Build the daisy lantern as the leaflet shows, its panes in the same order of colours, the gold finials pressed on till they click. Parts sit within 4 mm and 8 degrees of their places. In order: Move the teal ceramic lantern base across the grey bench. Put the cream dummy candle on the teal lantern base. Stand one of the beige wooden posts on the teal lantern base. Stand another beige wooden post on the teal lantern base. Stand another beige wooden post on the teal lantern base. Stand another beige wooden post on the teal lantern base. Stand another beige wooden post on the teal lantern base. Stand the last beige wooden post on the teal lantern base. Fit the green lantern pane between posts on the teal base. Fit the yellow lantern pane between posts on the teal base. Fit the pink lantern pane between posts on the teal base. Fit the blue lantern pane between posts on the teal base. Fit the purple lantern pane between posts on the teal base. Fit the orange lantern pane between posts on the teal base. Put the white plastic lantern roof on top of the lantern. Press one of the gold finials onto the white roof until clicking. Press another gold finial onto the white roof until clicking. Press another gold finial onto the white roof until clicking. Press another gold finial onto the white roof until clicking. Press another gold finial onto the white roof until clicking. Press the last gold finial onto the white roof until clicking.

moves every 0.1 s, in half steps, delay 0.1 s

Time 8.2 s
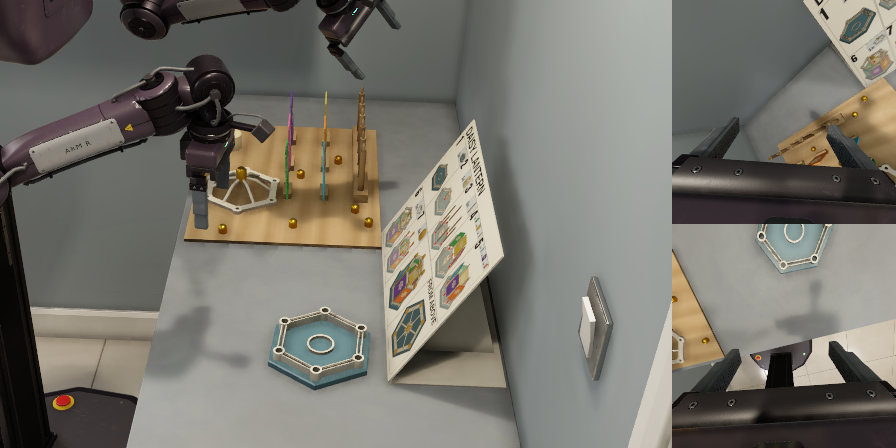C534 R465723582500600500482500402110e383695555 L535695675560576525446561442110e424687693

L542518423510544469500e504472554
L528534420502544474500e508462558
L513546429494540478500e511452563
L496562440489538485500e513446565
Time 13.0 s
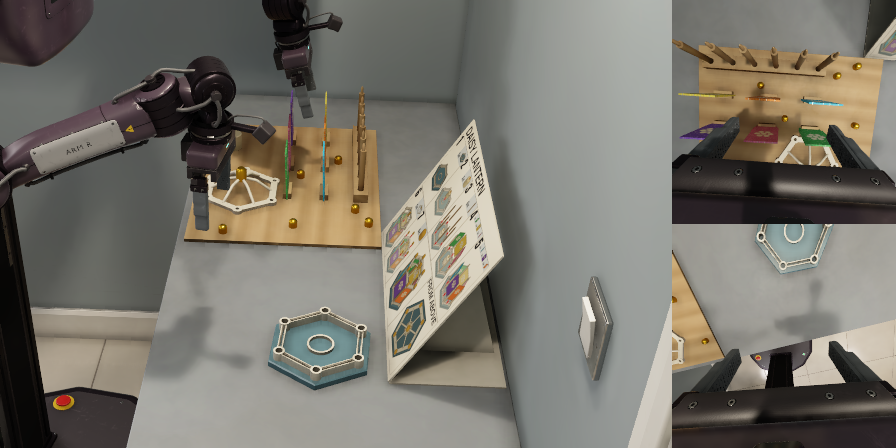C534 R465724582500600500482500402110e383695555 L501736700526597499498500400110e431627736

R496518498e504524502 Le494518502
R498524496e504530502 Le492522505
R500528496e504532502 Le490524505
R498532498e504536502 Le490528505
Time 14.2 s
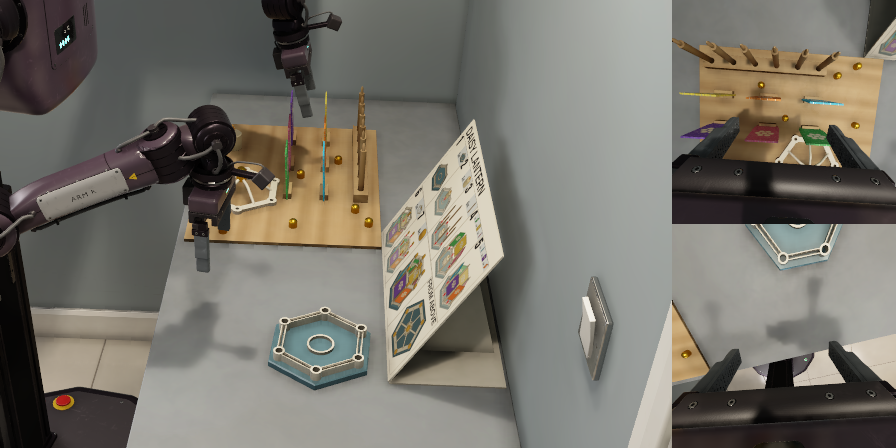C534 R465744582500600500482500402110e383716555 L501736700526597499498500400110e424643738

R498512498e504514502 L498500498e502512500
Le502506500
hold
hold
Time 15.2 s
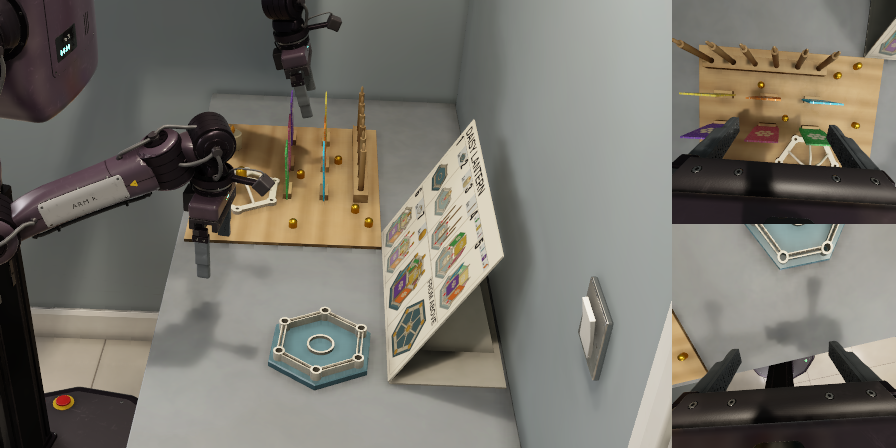C534 R465747582500600500482500402110e383719555 L501736700526597499498500400110e424646738

E626398
E636390
E631395
E612410
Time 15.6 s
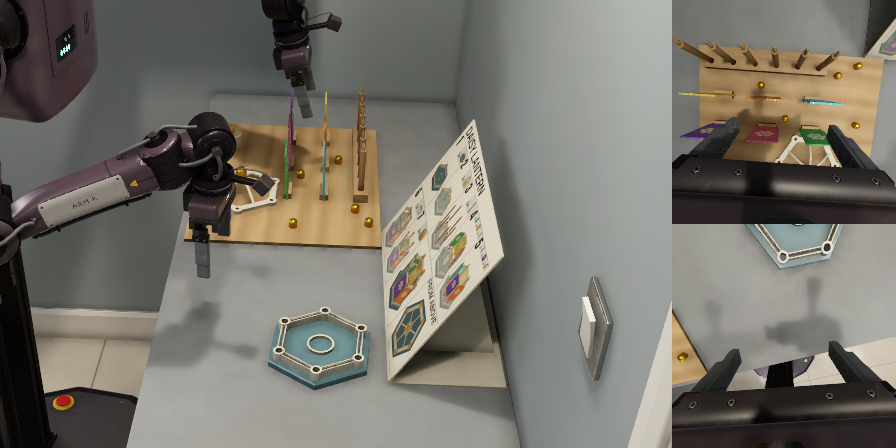C534 R465747582500600500482500402110e383719555 L501736700526597499498500400110e424646738

E581436
hold
hold
hold
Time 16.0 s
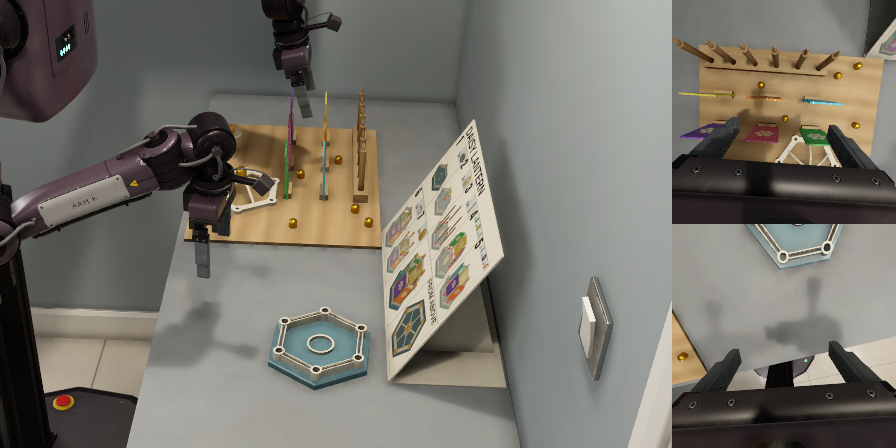C534 R465747582500600500482500402110e383719555 L501736700526597499498500400110e424646738

hold
hold
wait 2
E495503
E474517
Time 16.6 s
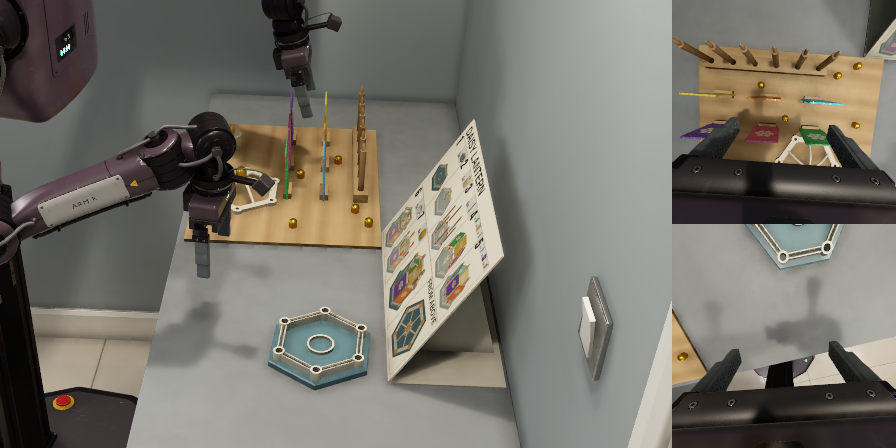C534 R465747582500600500482500402110e383719555 L501736700526597499498500400110e424646738

E442539
E409562
E386578
E378583
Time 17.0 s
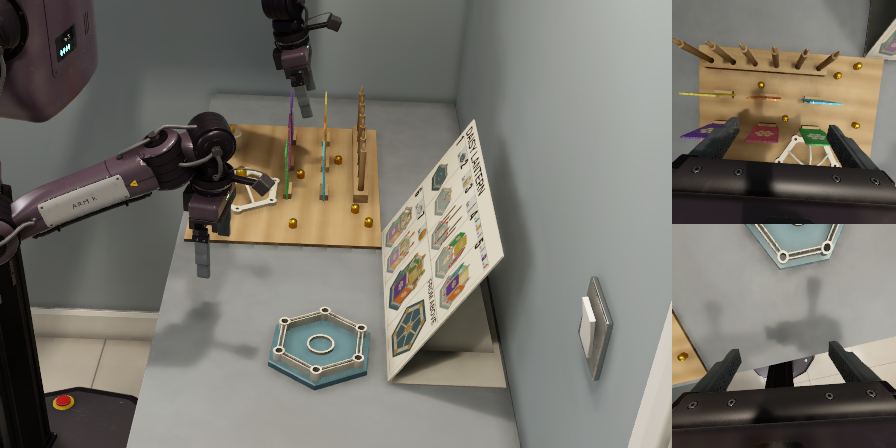C534 R465747582500600500482500402110e383719555 L501736700526597499498500400110e424646738

E388576
E415558
E450534
hold
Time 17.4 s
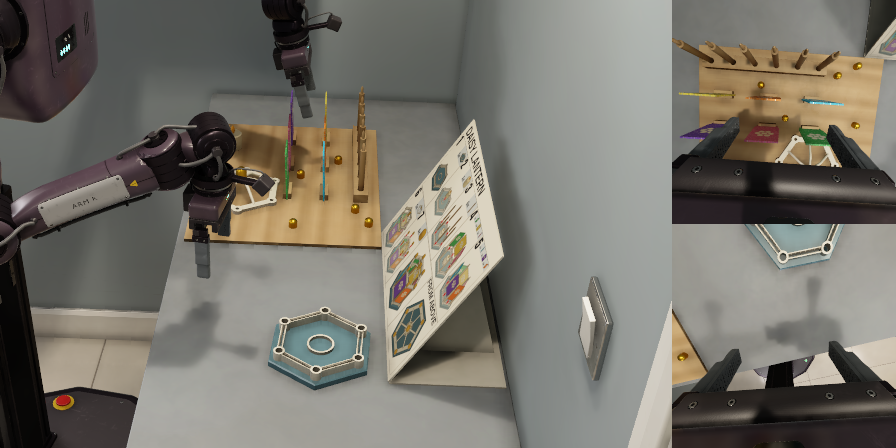C534 R465747582500600500482500402110e383719555 L501736700526597499498500400110e424646738

hold
hold
hold
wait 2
R524508489500510500460 L474508513500490500460
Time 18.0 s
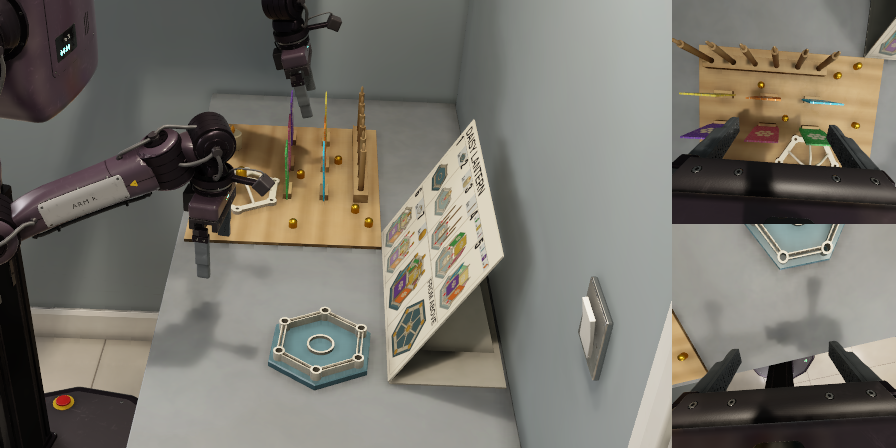C534 R465747582500600500482500402110e383719555 L501736700526597499498500400110e424646738

R552518477500522500460 L450520529500482500460
R569524469500528500460 L434530541500476500460
R577528466500532498500 L425534546500472500460
R582530465500534498500 L421536548500468500470
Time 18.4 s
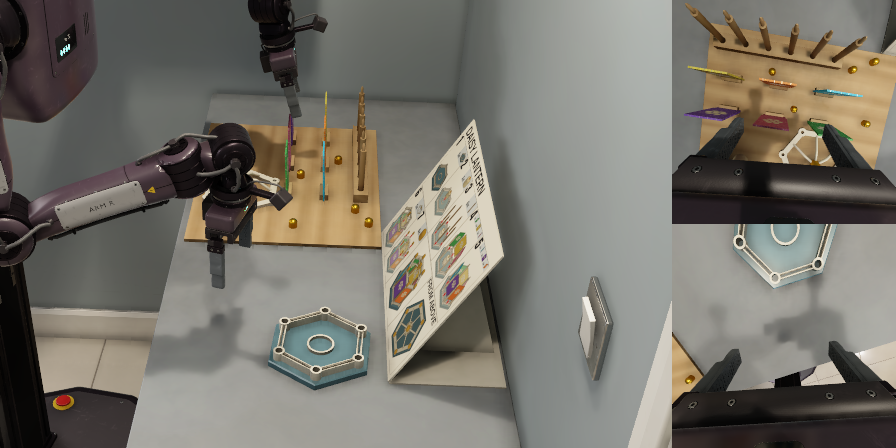C534 R475750578499600500469499405110e391719556 L492740706525597502509500400092e416644740

R582530463500534498466 L419536547500468500500
R582528463500534498500 L419536547502470500500
R582528465500534498500 L423536546502472498500
R573528468500532498500 L430534541500474498500
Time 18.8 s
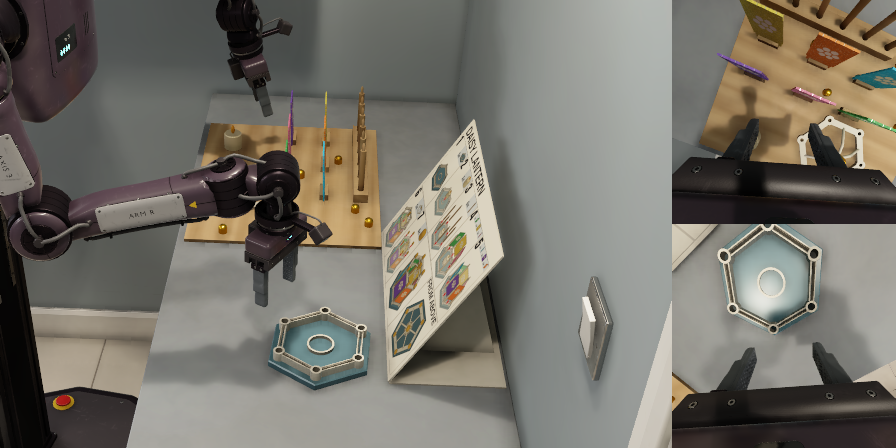C534 R496758570499600500443500418066e409715557 L473750718524597509535500406062e401639741

R562526472500526498500 L441530536500476500500
R547526478500518498500 L454528526500484500500
R534526485498510498500 L467528518500492500500
R517526490 L478526511
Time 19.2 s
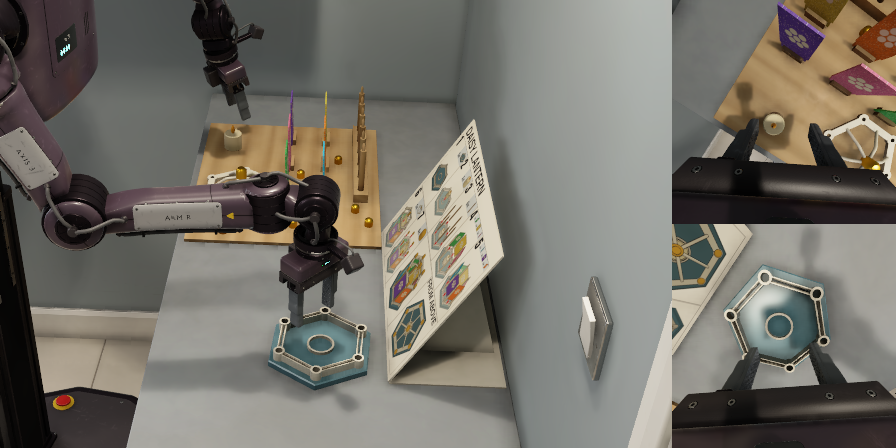C534 R509764564500600501430500429062e419710558 L462757726523597513549500413062e397636740

R507522495 L490522503
R500514498 L494514499
hold
hold
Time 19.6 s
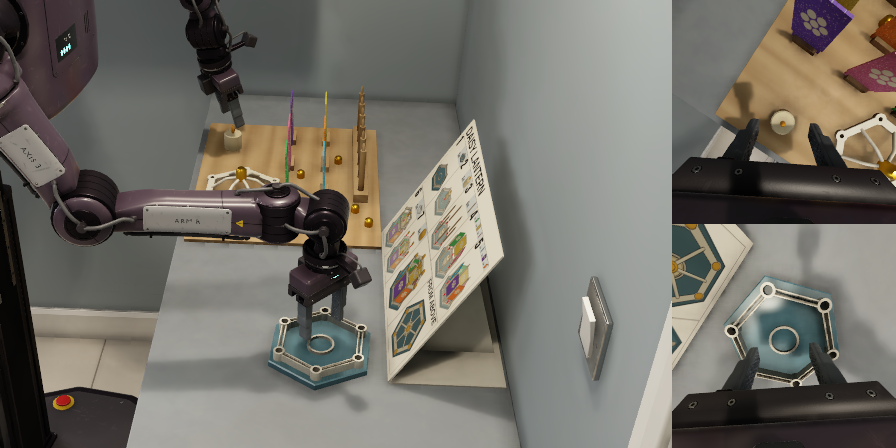C534 R511768564500600500429500429062e420710558 L460761727522597513549500413062e399637741

R496498497
hold
hold
R496498497 L498496498
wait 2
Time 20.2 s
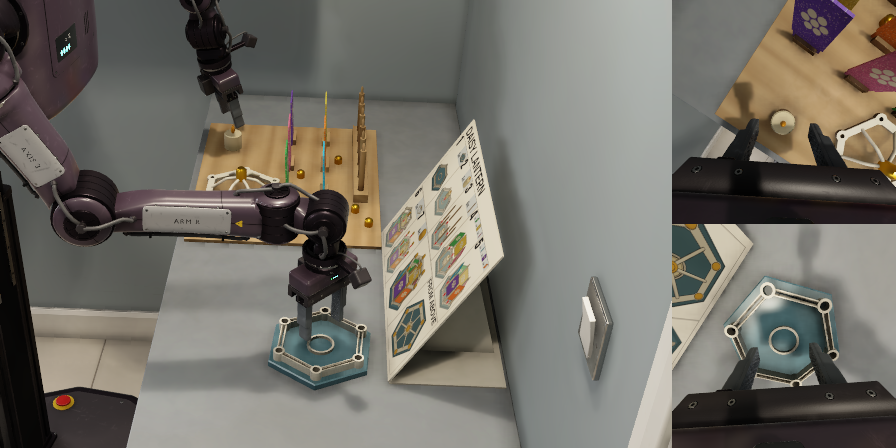C534 R511768564500600500429500429062e420710558 L460761727522597513549500413062e399637741

L496498497
hold
hold
R498516498502502500500
R498534500
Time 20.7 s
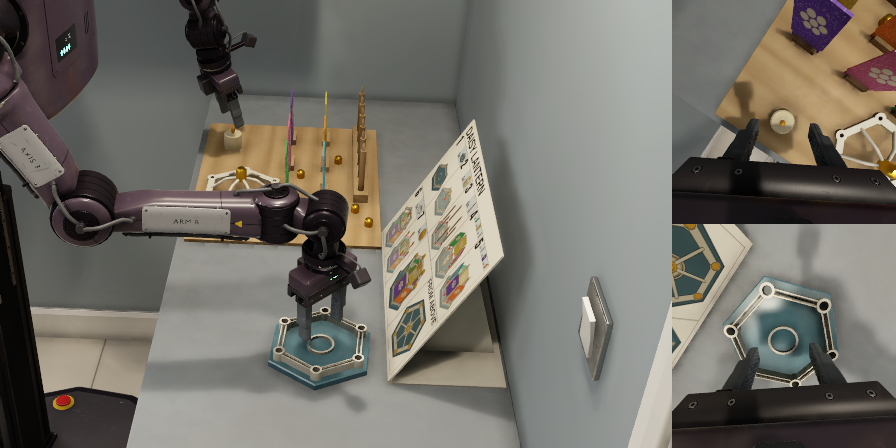C534 R511768563500600500429500430062e420710558 L460761726522597513549500413062e399637740

R498536500
R498528500500500500500
R498522500
R500516500
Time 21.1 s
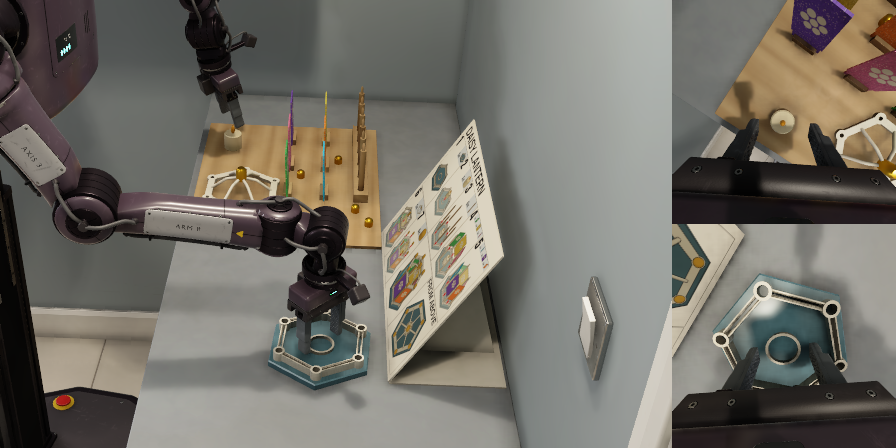C534 R511777563500600500428500430062e421709559 L460761727522597513549500413062e399637740

R498508500
hold
hold
hold
R498498498500500500460
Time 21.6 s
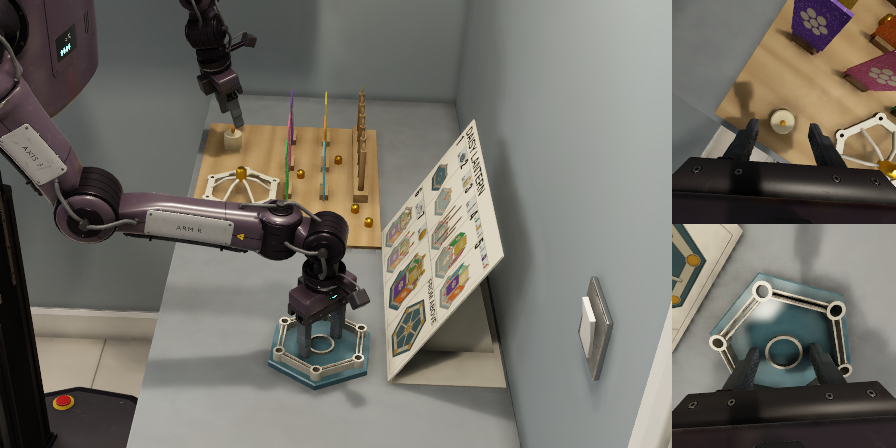C534 R511778564500600500429500430062e421709559 L460761727522597513549500413062e399637740

R498498498500500500460
R498498498500500500460
R496500499500500500460
R496500499500500500460
R496500499500500500490
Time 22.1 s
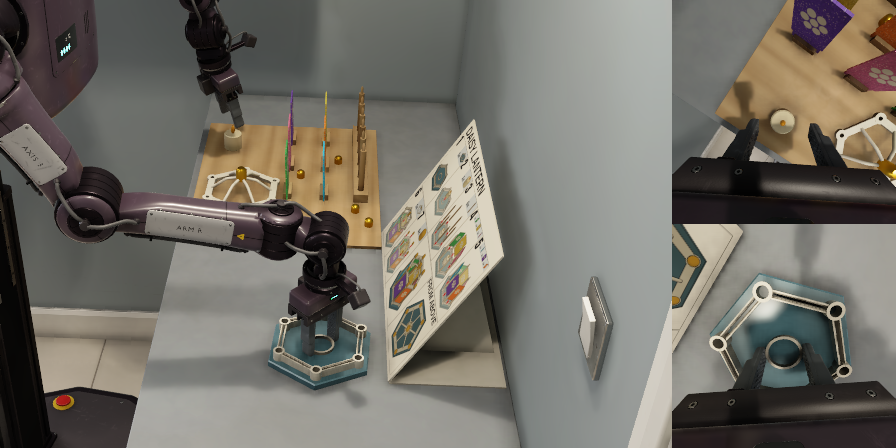C534 R511778564500600500429500430046e421709559 L460761727522597513549500413062e399637740

R498500500500500500490
R498500498500500500490e503500490
Re502500482
Re507496481
Re509494481
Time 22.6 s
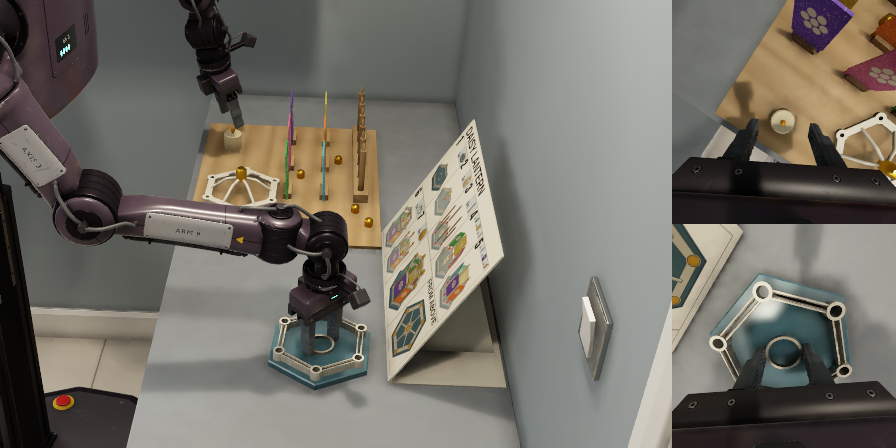C534 R511778564500600500429500430046e421709557 L460761726522597513549500413062e399637740

Re513492482
Re515490482
Re519488480
R498500498e523484479
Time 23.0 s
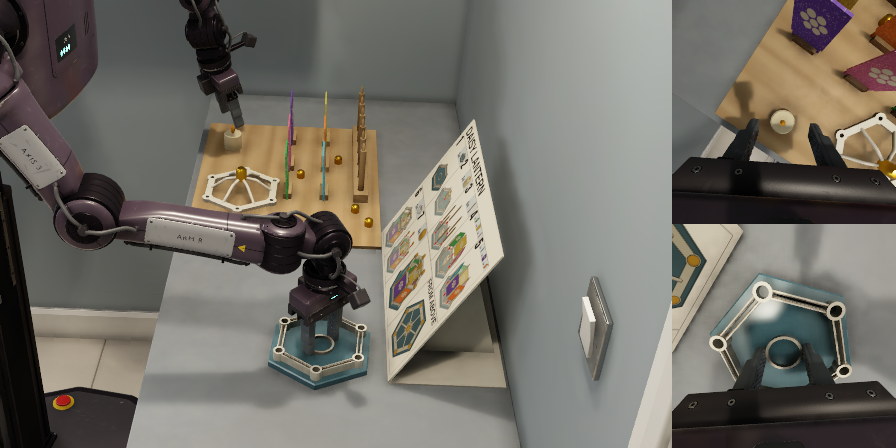C534 R511778564500600500429500430046e423708554 L460761727522597513549500413062e399637740

Re525482477
Re527478478
Re530476476
Re532472476
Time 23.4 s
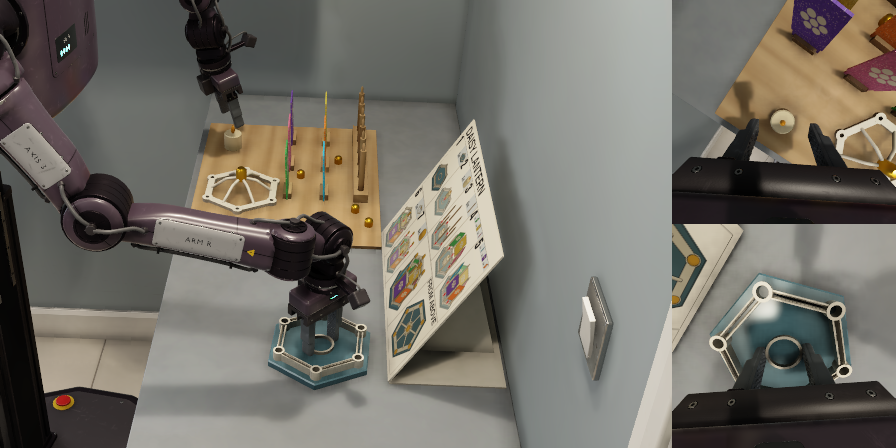C534 R511778564500600500429500430046e427705549 L460761726522597513549500413062e399637740

R498498498e532470476
R495482503e522480487
R494458511e509494505
R493450533e503502523
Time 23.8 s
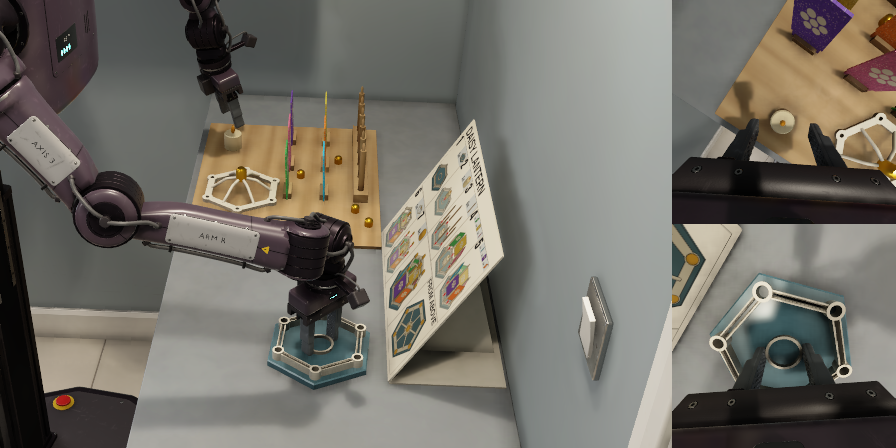C534 R510776564499600500429499430046e432701546 L460761726522597513549500413062e399637740

R486460559500498498500e498504532
R477478580500496498500
R476488590500494500500
R475494595500494500500
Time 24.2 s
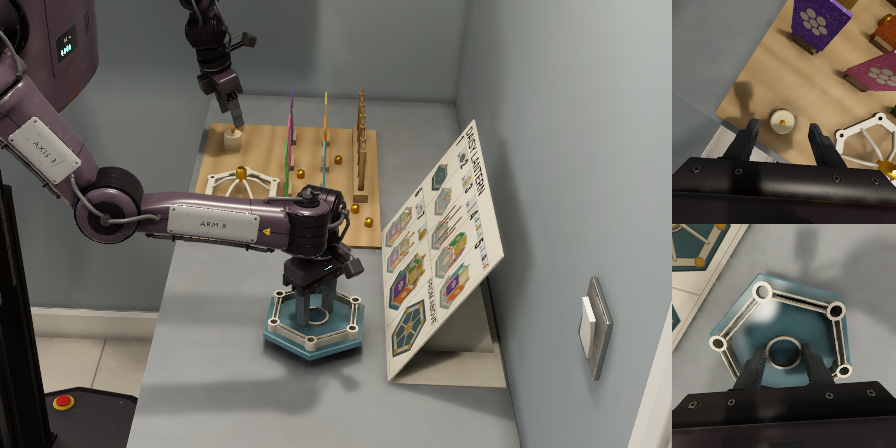C534 R507771578500600500430500429046e430703554 L460761727522597513549500413062e399637740

R475492595502494500500
R474494589502494500500
R475496581
R479506568500498498500
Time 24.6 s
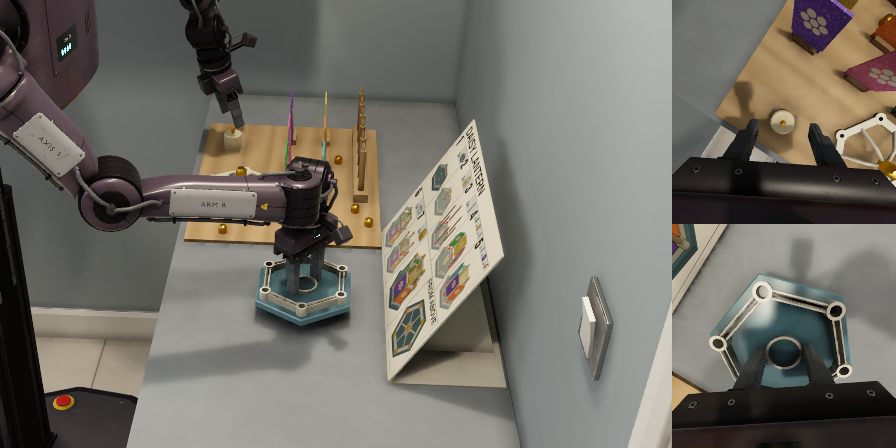C534 R502770597499600500433500426046e429704561 L460761727522597513549500413062e399637740

R485514552500496498500
R490520531
R494520515502500500500
R495516503
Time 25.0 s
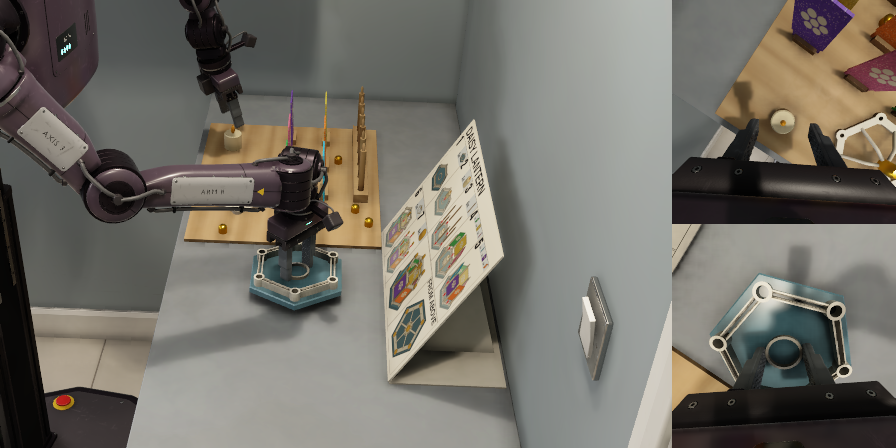C534 R499774609500600500434500425046e429703564 L460761727522597513549500413062e399637740

R498508498
R498502498
hold
hold
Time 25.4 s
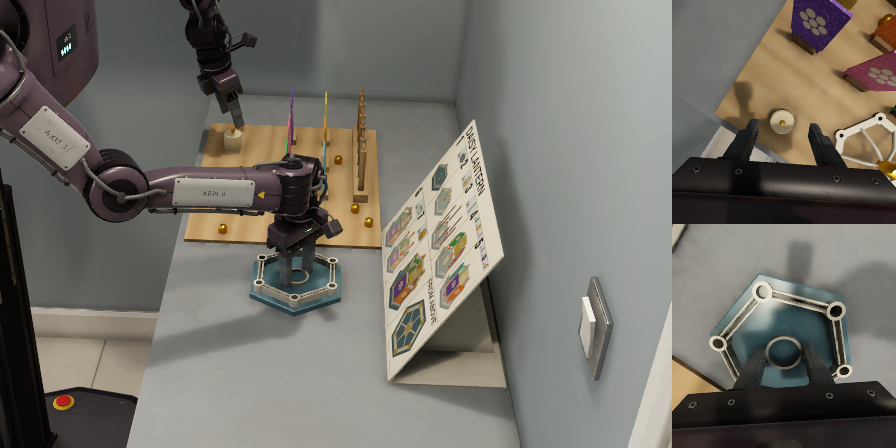C534 R499778609499600501434500425046e430703564 L460761726522597513549500413062e399637740

hold
hold
R496494499
hold
hold
R496498499500500500518
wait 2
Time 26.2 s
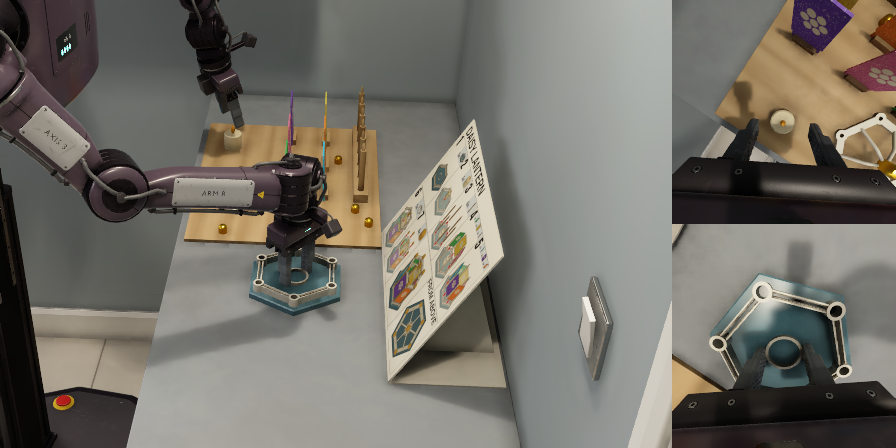C534 R499778609499600501434500425046e429703564 L460761727522597513549500413062e399637740

hold
hold
Re519488497
Re531476492
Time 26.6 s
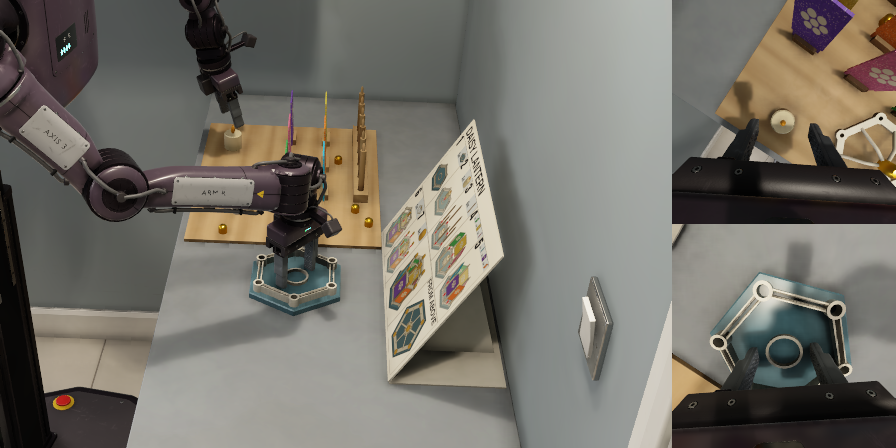C534 R499778610499600501434500425064e430703564 L460761727522597513549500413062e399637741

Re535472493
R498498498e533470494
Re533468496
Re531468496
